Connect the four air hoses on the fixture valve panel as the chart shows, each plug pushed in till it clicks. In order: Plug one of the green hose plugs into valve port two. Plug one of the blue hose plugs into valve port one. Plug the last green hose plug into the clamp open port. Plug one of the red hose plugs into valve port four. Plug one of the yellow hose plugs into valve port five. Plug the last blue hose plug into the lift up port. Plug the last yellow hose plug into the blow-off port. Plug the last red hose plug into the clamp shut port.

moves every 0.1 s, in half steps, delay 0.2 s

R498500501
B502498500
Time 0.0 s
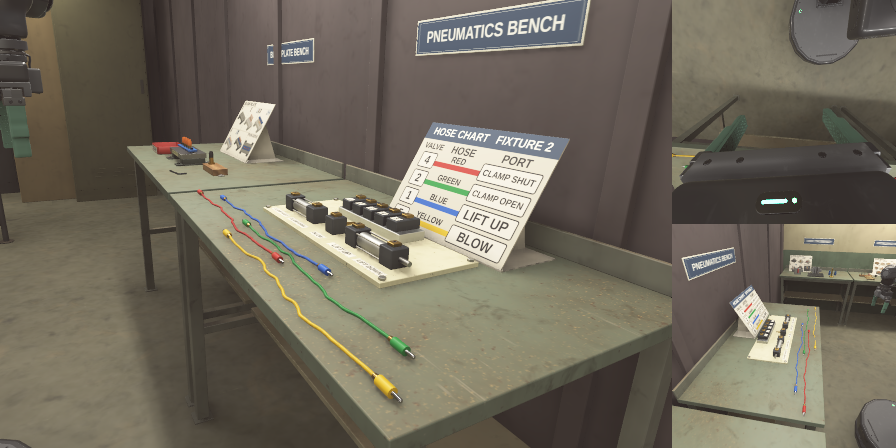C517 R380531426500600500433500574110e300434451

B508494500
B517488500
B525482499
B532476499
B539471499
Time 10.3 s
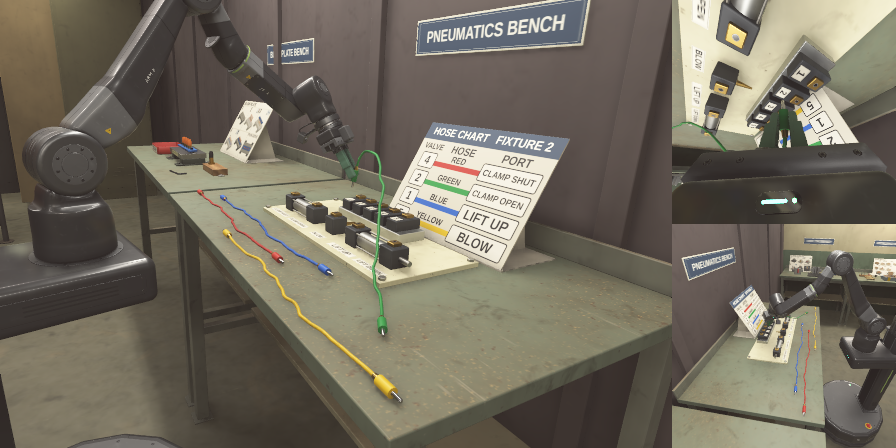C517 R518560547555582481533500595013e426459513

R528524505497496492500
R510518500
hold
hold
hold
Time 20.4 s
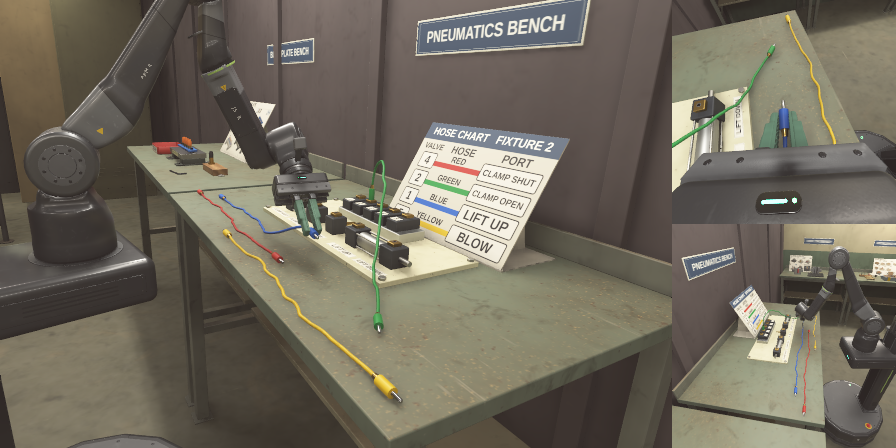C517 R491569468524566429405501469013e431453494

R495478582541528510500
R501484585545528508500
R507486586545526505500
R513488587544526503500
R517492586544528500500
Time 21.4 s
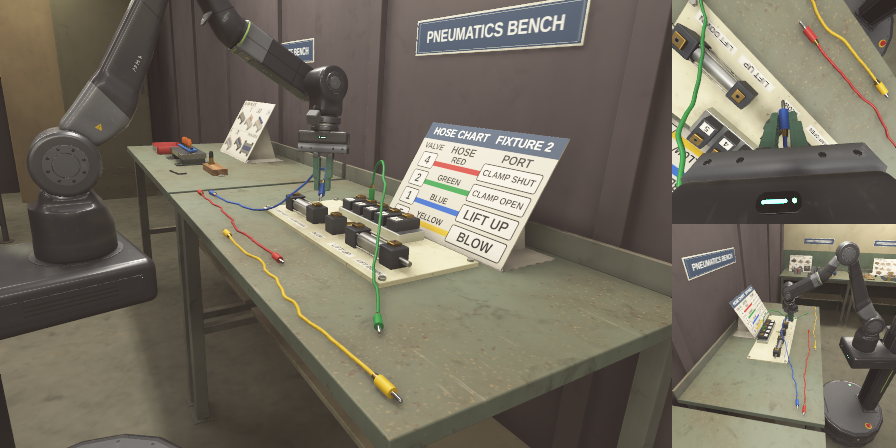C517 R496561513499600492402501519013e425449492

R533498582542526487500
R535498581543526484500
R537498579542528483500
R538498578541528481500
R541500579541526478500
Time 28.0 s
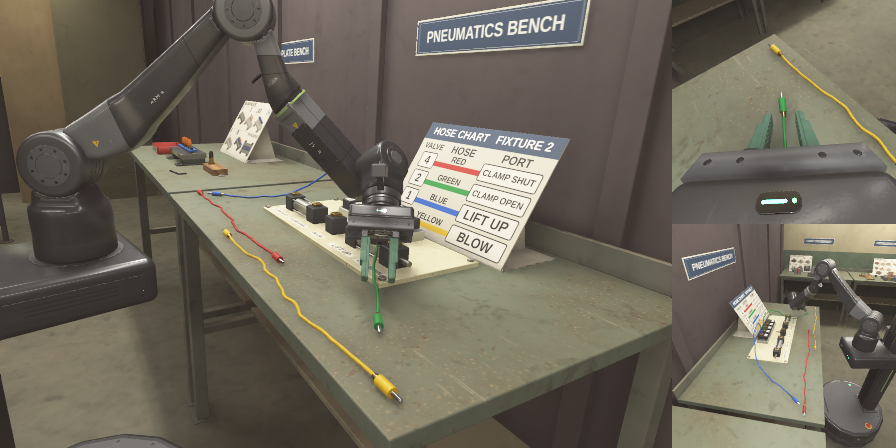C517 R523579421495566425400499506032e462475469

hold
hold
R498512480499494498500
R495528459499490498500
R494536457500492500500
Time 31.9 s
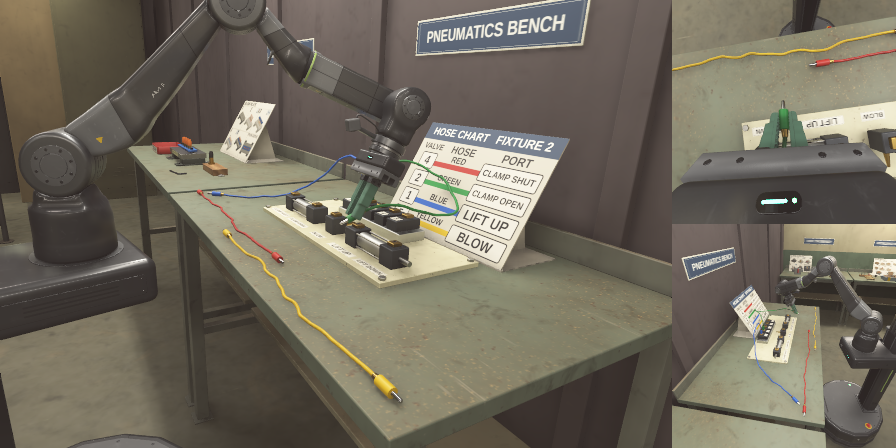C517 R512565471460590480458501591013e455468480

R490482579510542469500
R491484577506542467500
R490484576503542466500
R489484574501542467500
R488486573498542467500
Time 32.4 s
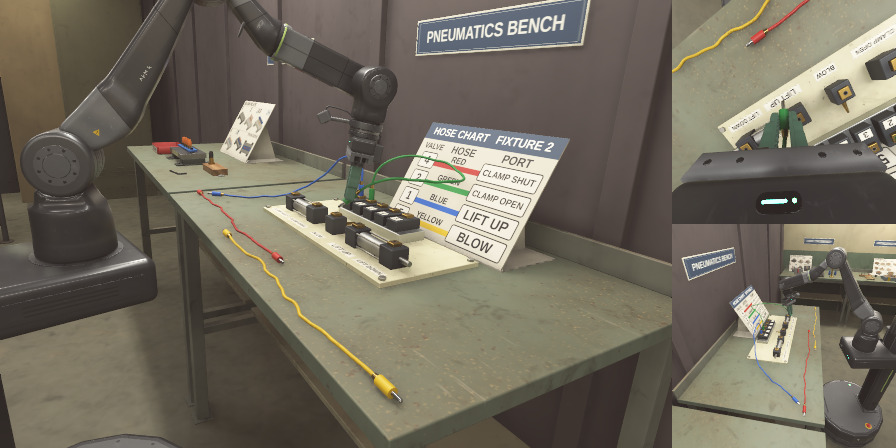C517 R510561492485599499497501600013e441456483

R488486573494542467500
R487486571491542467500
R485488569490542468500
R481490567488544469500
R479492567486544470500
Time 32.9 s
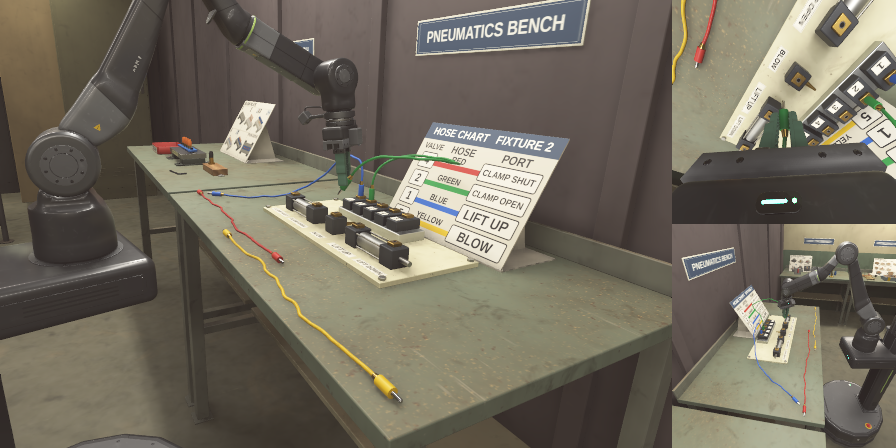C517 R507557514516598492539501592013e425448492

R477492568482540471500
R473496569479536471500
R462504578474524467500
R450514582470510465500
R446530563476500473500
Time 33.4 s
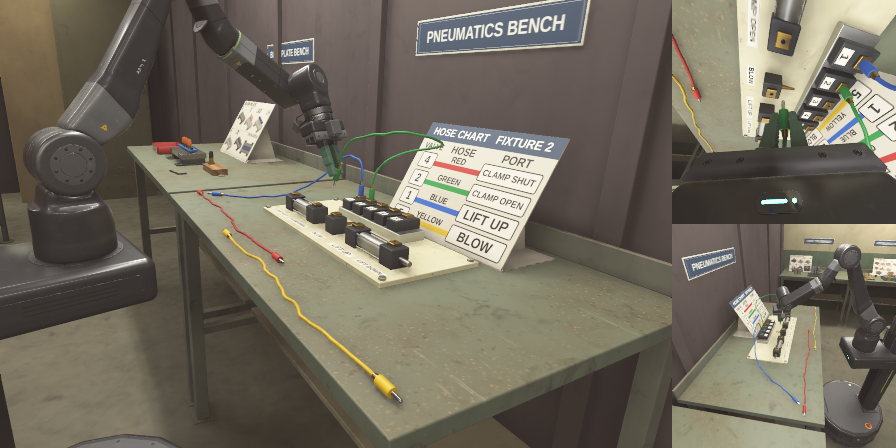C517 R501556530534589470566500575013e420451504

R450544533487500482500
R465544505494500492500
R479536495499500498500
R491518494
R497506495
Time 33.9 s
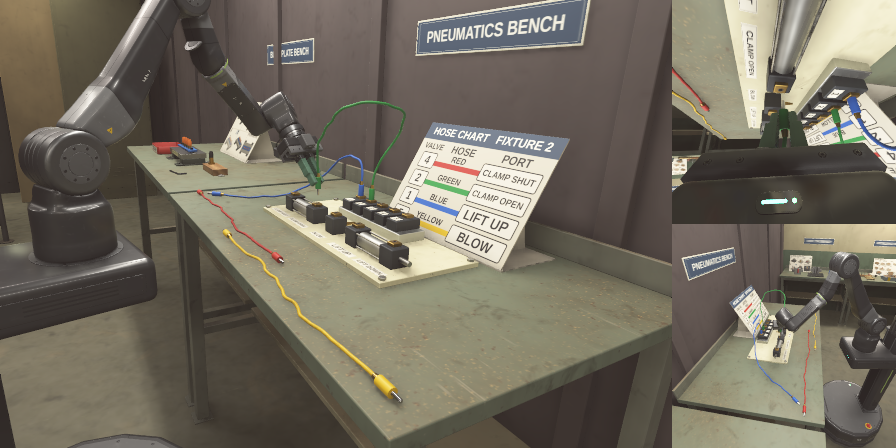C517 R490565542548576456567500574013e415458520

hold
hold
hold
hold
R500498497
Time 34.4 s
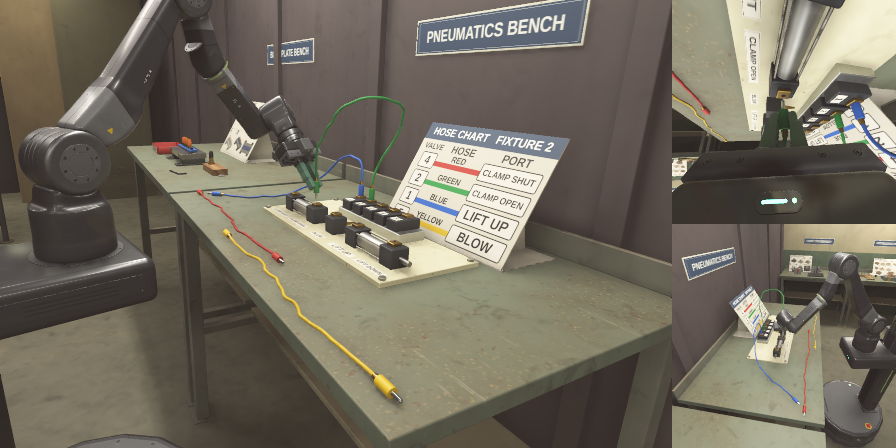C517 R489567541548576456568500574013e416458520

hold
hold
hold
hold
R502504499
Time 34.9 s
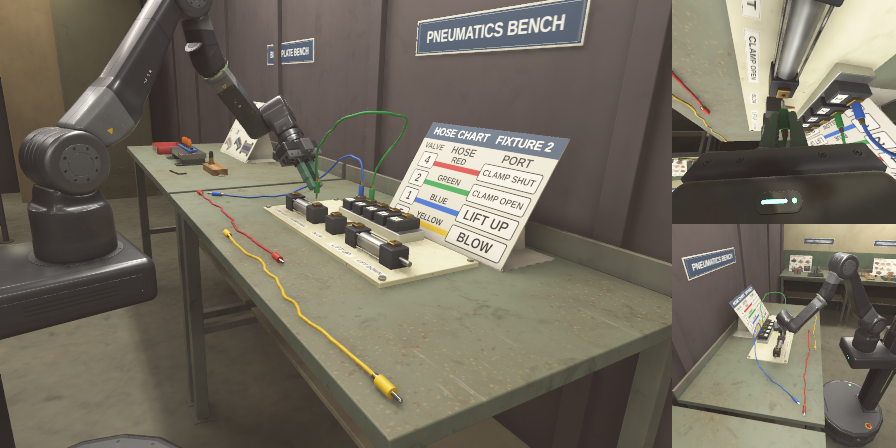C517 R489567541548576456568500574013e416458520

R502510499
R502514499
R499514498
R499518498
R499520498
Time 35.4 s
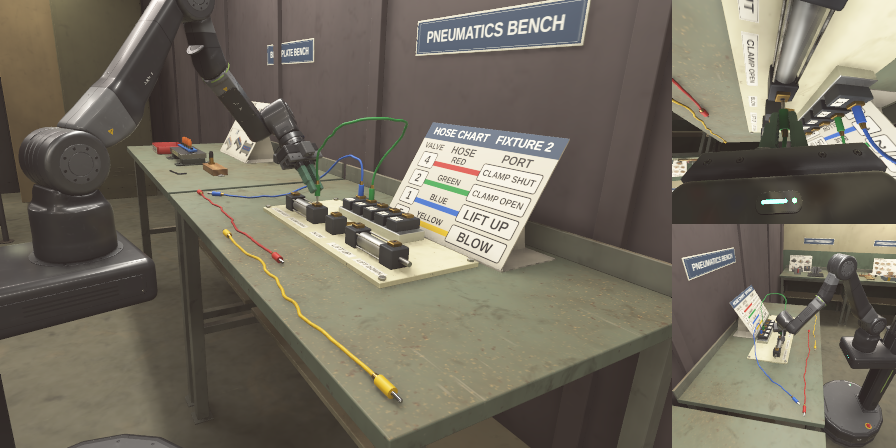C517 R490569541548576456568500574013e417459521

R500522497501500502500
R500524497
R502522496
R502524496
R502522496
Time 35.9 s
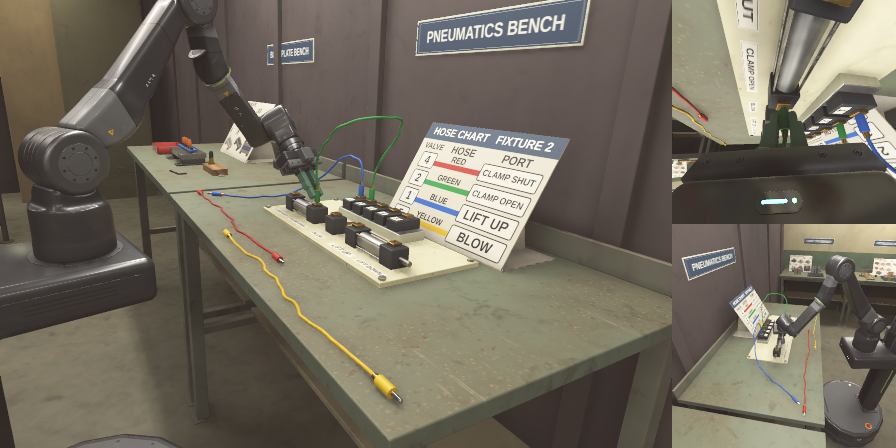C517 R490573541548576456568500574013e418462524

R500522497502500503500
R502524496
R502526496
R502520496
R500512497
hold
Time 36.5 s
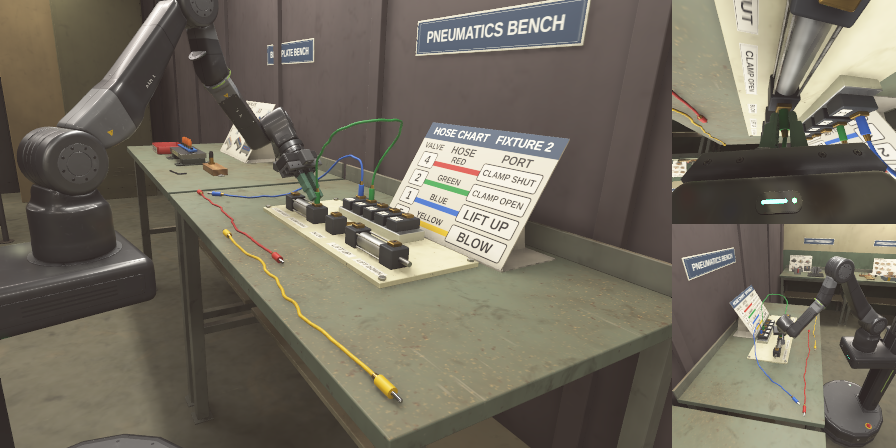C517 R490574541549575456568500574013e419463524

hold
R500504497501500502500
R499500498500500500519
R499498498
hold
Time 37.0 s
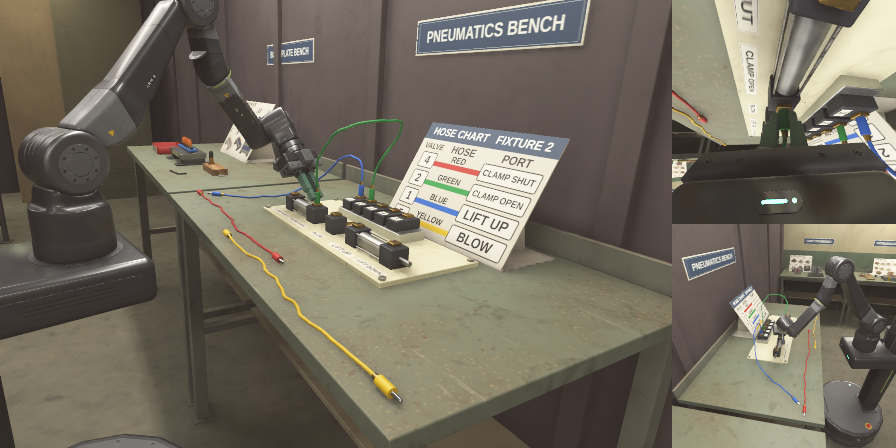C517 R490574541548576456568500574013e419462524

hold
hold
hold
R497496500
R485486510
R471472521501498502500
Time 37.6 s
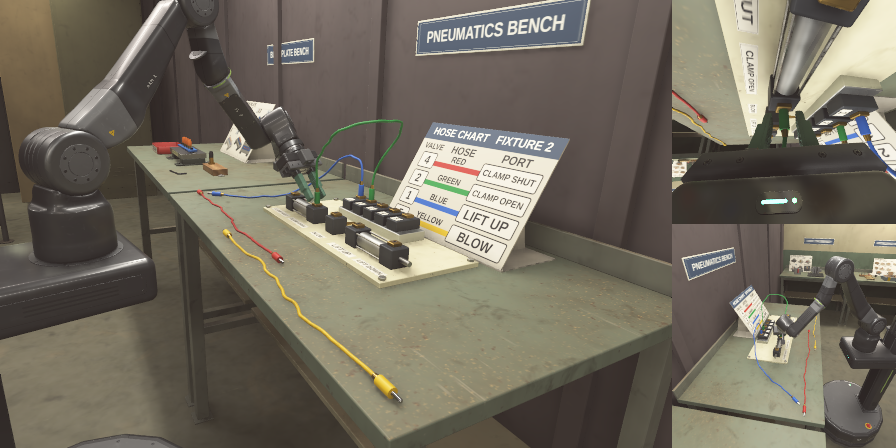C517 R490574541548576456568500574032e418462524

R461460528503488505500
R461458528507478510500
R463460524512466516500
R466464517515458521500
R465464513515454524500
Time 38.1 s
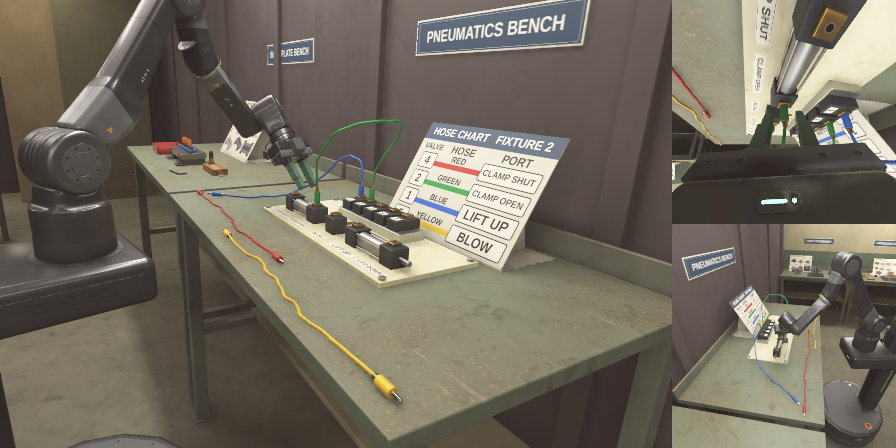C517 R482566548549580464559500581032e409454518

R465466505510454525500
R462468495509454526500
R462472485507454527500
R464478474502454528500
R467484464500454527500
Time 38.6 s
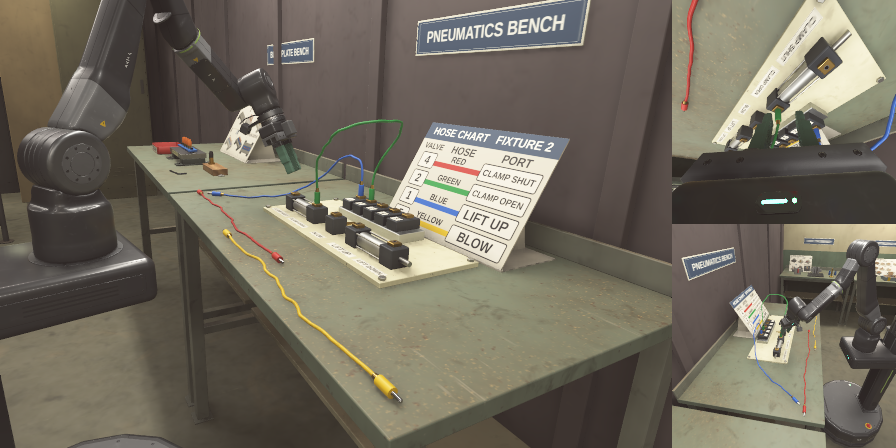C517 R473558550540591490524500597032e402444505

R473492458500454527500
R476498453498454528500
R480504451492454527500
R482508451491454526500
R486510449489454525500
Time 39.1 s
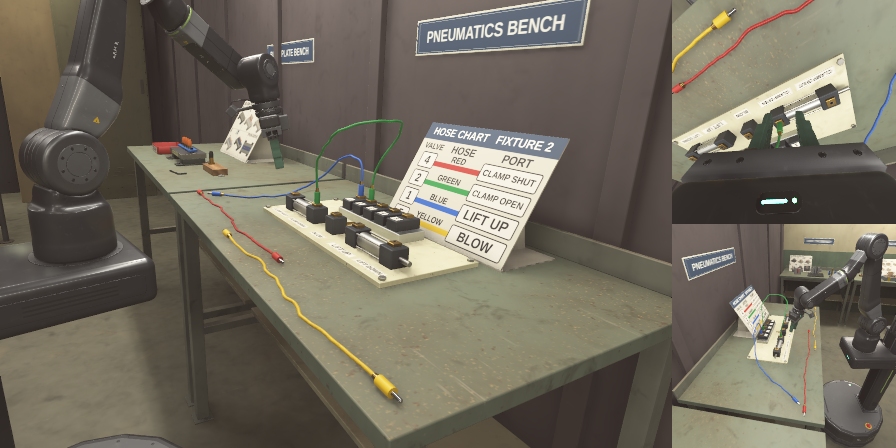C517 R465554541517598504482499598032e399439492

R487512448486452525500
R490514448485452523500
R492516447485454523500
R493516446482454520500
R496518446478454518500
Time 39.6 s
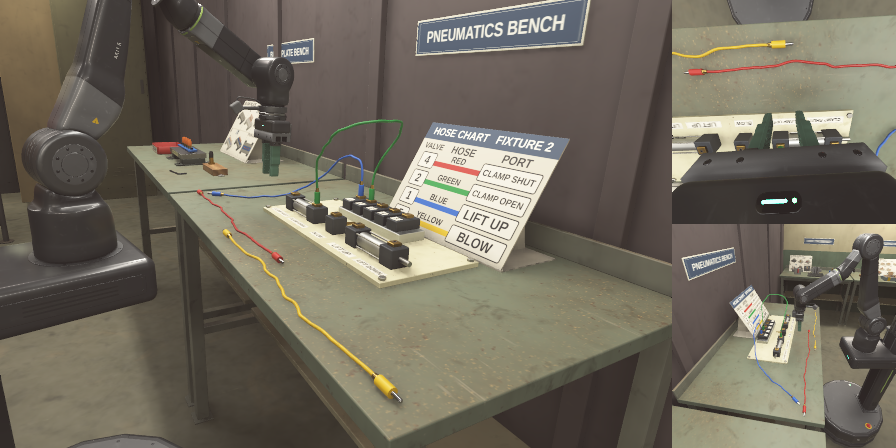C517 R461557528494600495442500581032e405440491

R496518446477454516500
R499518447476454515500
R501518446476454512500
R503518446475454510500
R505520448474454509500
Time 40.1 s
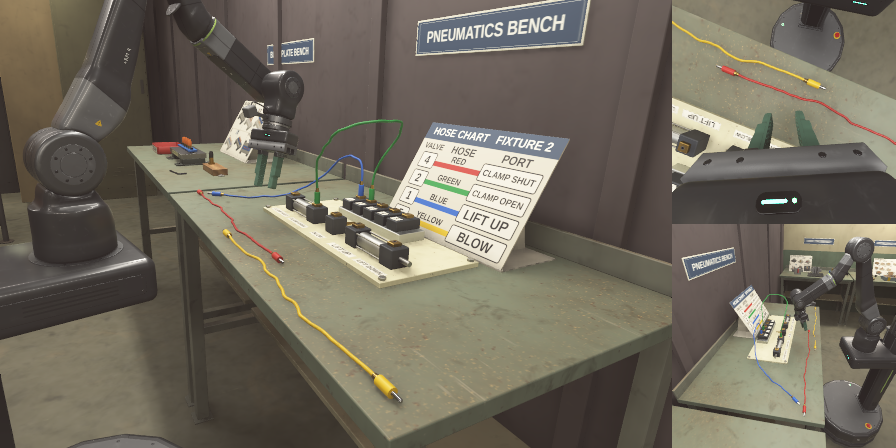C517 R461563512484594469411500546032e412445497

R506520449473454507500
R509520450472454502500
R509520450473454500500
R510522451473454500500
R512522452473454497500
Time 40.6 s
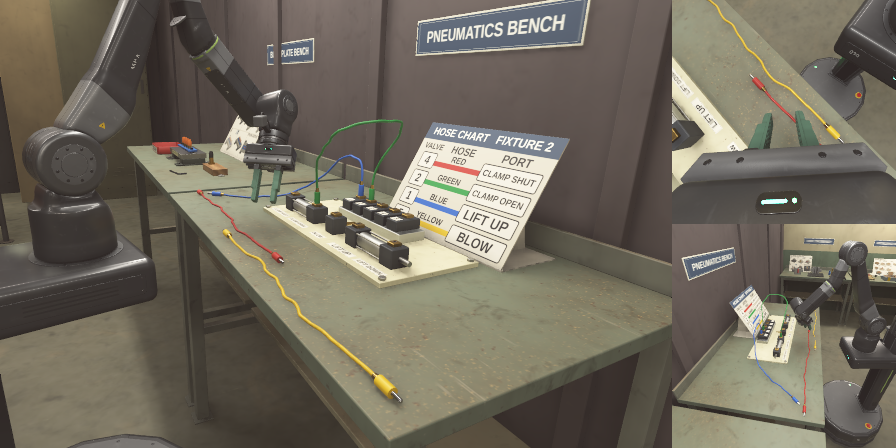C517 R463568498497582443400500505032e416448503

R515522455474452494500
R514524458477454492500
R515524465483458493500
R514524471492464496500
R512524479499474498500
